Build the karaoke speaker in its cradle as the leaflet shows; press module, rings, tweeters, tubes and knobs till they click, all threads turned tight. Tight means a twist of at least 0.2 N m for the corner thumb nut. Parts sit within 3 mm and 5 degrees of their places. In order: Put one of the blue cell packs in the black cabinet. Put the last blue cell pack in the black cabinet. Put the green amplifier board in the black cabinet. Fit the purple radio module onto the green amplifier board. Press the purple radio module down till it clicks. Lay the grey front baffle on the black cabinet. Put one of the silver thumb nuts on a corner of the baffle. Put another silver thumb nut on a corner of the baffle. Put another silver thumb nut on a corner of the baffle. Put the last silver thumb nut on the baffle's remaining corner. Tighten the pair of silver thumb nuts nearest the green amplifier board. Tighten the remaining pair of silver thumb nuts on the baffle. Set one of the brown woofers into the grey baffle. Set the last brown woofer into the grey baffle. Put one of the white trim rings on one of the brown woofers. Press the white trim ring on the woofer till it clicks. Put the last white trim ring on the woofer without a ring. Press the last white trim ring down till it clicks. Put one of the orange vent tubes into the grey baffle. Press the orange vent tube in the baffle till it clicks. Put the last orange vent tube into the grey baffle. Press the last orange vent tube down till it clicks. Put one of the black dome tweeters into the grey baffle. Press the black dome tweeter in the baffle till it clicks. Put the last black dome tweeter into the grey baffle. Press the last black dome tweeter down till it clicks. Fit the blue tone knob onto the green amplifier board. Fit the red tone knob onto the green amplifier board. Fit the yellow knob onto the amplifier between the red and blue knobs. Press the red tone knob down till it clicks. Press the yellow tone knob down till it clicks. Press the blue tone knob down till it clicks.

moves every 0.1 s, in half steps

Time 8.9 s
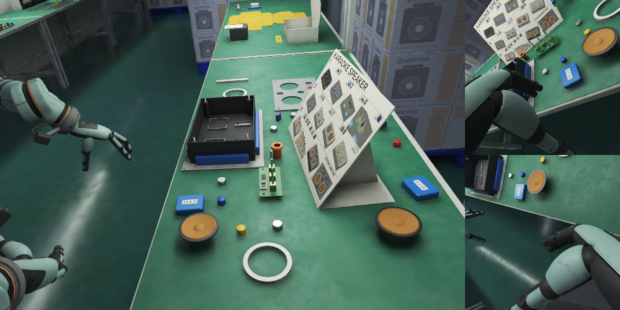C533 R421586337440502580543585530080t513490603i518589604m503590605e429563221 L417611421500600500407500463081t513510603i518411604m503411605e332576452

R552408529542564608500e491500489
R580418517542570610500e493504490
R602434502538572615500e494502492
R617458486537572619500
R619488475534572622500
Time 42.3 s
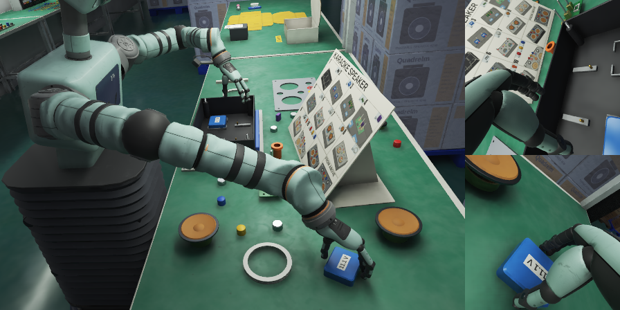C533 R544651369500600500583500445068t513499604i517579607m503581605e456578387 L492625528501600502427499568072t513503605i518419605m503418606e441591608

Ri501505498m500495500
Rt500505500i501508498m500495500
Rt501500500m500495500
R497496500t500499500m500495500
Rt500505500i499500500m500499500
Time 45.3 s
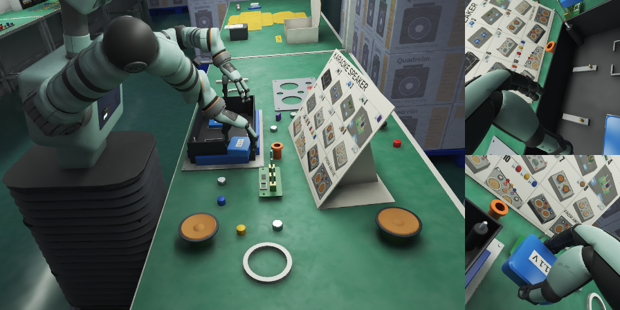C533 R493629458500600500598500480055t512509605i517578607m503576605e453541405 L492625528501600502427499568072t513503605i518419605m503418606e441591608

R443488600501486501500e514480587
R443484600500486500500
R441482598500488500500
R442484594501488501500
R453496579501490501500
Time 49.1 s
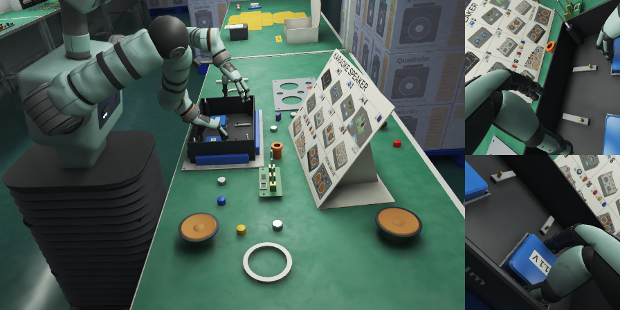C533 R472649494499600500600501495055t512509605i517578607m503576605e460551446 L492625528501600502427499568072t513503605i518419605m503418605e441591608

Lt500513496i500485494m500490496
Lt499521491i500477489m500482493
Lt499522488i500477487m500480491
Lt498516488i500485490m500481489
Lt501508493
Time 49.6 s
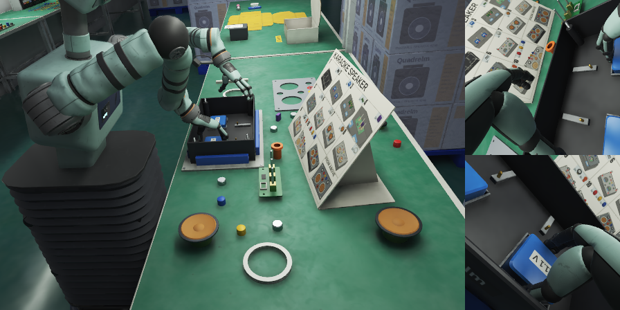C533 R472649494499600500600501495055t512509605i517578607m503576605e460551446 L492625528501600502427499568081t511528593i518392592m503396596e441591608

Lt501503496
hold
R497498497t500515498i500496500m501490499 Lt501498502i500505504m500503503
Rt500505500i500499500m500497500 Lt500496504i500507505m500505504
Rt500499500i500501500m500501500 Lt500496504i500507505m500505504
R499498499t500499500i500502500m500501500 Lt500497503m500505504
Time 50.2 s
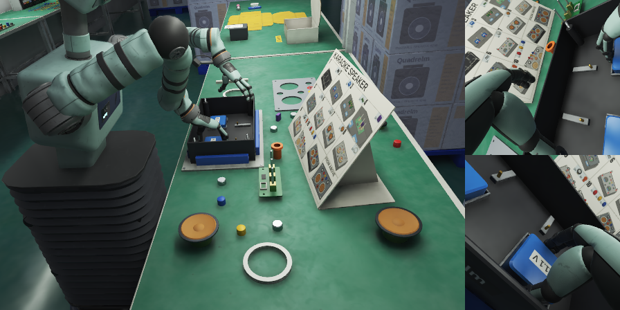C533 R472649494499600500600501495058t513507605i517579607m504577605e460551446 L492625528501600502427499568081t513527593i518396595m503394595e441591608

Rt500498500i500502500m500502500
Rt500498500i500502500m500502500 Lt500498501
Rt500494500i500502500m500505500
Rt500491500i500505499m500503500 Lt500497501i500503502m500502500
Ri500506498 Lt500499500i500500501m500500499
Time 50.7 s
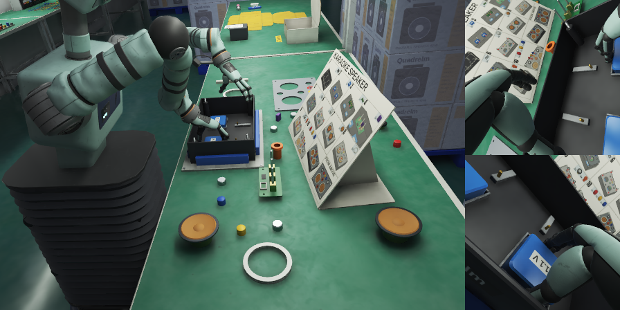C533 R472650494499600500600501495071t512499605i517584606m504581606e460551446 L492625528501600502427499568081t513524595i518399597m503398598e441591608

Lt500497502i500502501m500501501
Rt500499500i500504499 Lt500493504i500505502m500503501
Lt500489506i500508503m500505502
Ri500501500 Lt500503498i500497498m500498499
Ri500498501 Lt500506497
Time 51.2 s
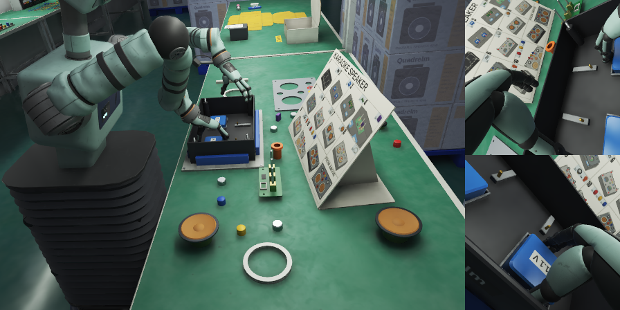C533 R472650494499600500600501495075t512497605i517588605m504581606e460551446 L492625528501600502427499568081t513519598i518402598m503400598e441591608

Ri500496501
Ri500496501
R499494499i500496500 Lt500501499
R499474499
R497452497 L498498493
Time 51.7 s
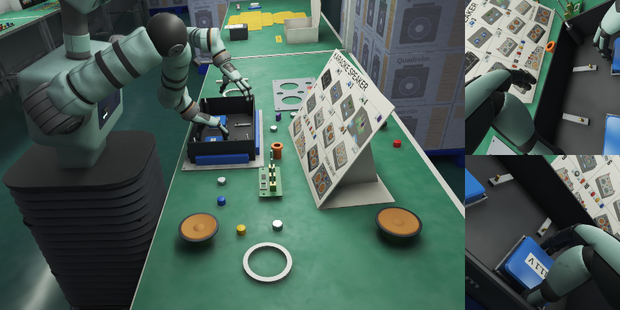C533 R472646494499600500600501495072t512497605i517581606m504581606e460549446 L492625528501600502427499568081t513523596i518398596m503397597e441591608

R496428499 L503500473503506497500
R499410499 L508504447505514494500
R499402499 L514508417508522491500
R497406494 L518510396508530488500
R501426479500498500500 L522508386508532486500
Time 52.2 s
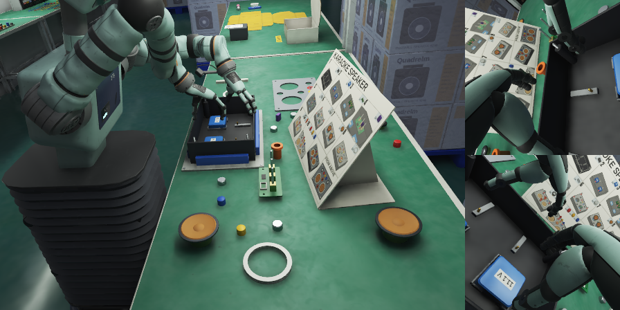C533 R472622493499600500600501496072t512497605i517581605m504581606e451533437 L496628508508599507441499581081t513523596i518398596m503397597e454597595

R504448460499494499500 L521506383509532484500
R509466429499490499500 L521502380509532484500
R512476402500486500500 L521498380507532484500
R513482389500484500500 L521496380505534483500
R513484386500482500500 L520494382502534483500
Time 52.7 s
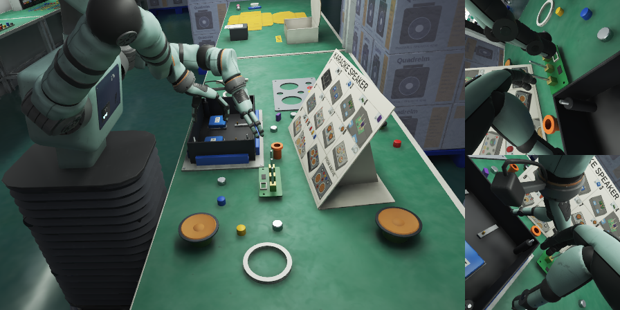C533 R475615470500600500600500508072t512497605i517581605m504581606e446531409 L504629476525596509469499595081t513523596i518398596m503397597e469601566

R513486386500484500500 L519496383502532483500e516514395
R513488386499484499500 L519502386501532482500
R515488388497484500500 L520520393499532483500
R515488388499484501500 L519536406499528483500
R515490388500482500500 L513540433498520487500
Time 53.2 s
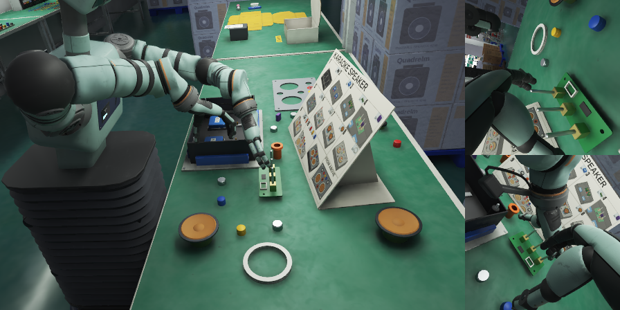C533 R480612438499600501597501524072t512497605i517581605m504581606e426544372 L510634447540592502496499600081t513523596i518398596m503397597e471604539

R516488389499482499500 L507536460498512493500
R515488393497484500500 L502520483498506496500
R514488400497484500500
R510490422499488499500
R505492445499492499500
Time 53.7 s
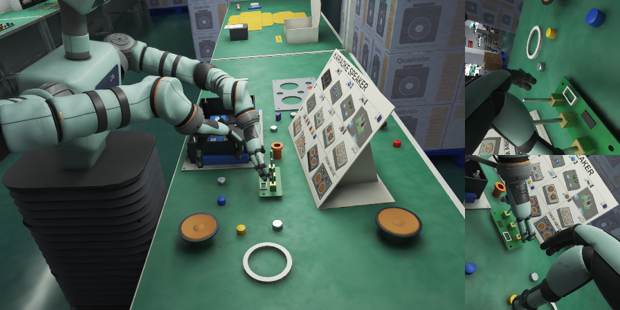C533 R484611412500600501593500537072t512497605i517581605m504581606e404556359 L511638443542591500500500600081t513523596i518398596m503397597e469606534

R503494473497494500500 L500498503
R500496494
hold
L497496503
hold
hold
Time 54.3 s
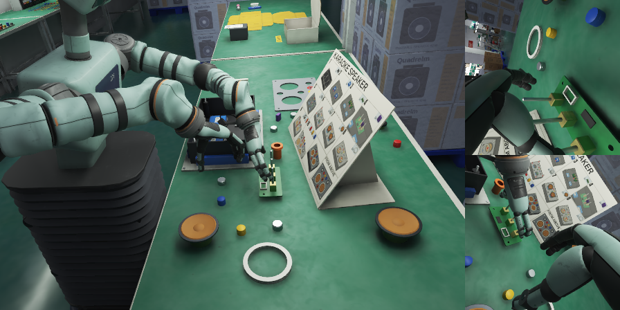C533 R484610409500600500592500539072t512497605i517581605m504581606e402557358 L511639443542591500500500600081t513523596i518398596m503397597e469607534

R499496504
R497496506 L497496503
hold
hold
hold
L504516501
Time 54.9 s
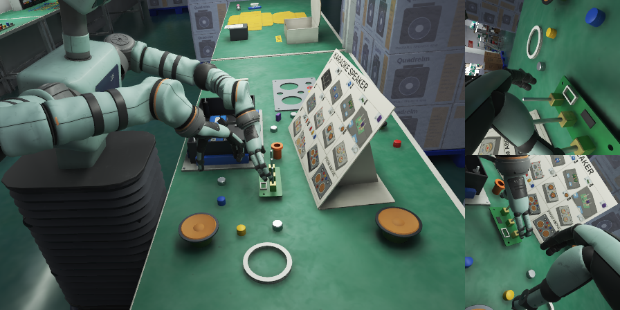C533 R484610410500600500592500539072t512497605i517581605m504581606e403557358 L511639443542591500500500600081t513523596i518398596m503397597e469607534

L514536500499502499500
L517542499
L514536502
L509520503
R497496503
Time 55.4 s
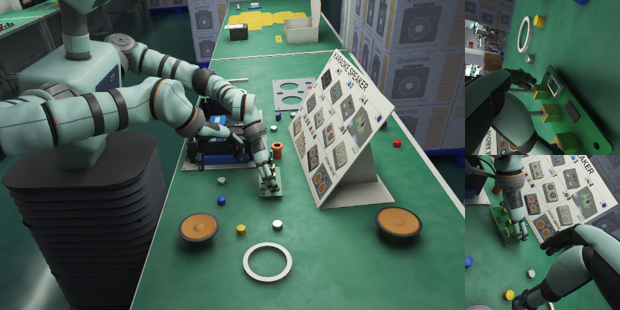C533 R484610410500600500592501539072t512497605i517581605m504581606e403557358 L515648443543590499501500600081t513523596i518398596m503397597e467611532

hold
hold
Lt500496503i500503503m500505503
hold
Li500505503m500504503
Lt500498501i500507504m500504503
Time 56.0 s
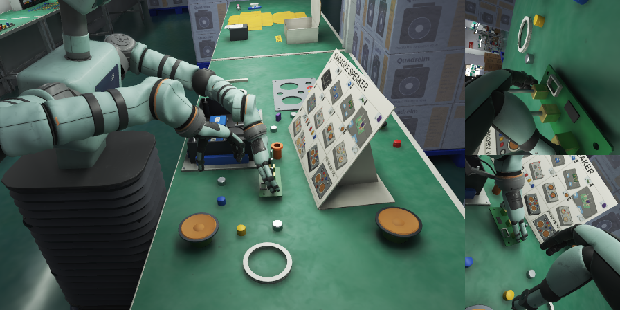C533 R484610410500600500592501539072t512497605i517581605m504581606e403557358 L515648443543590499501500600081t513520598i517401599m503402600e467611532

Lt500498501i500506504m500504503
Lt500498501i500505503m500505503
Lt500501500i500500499m500505503
Lt500502498m500505502
Lm500505502
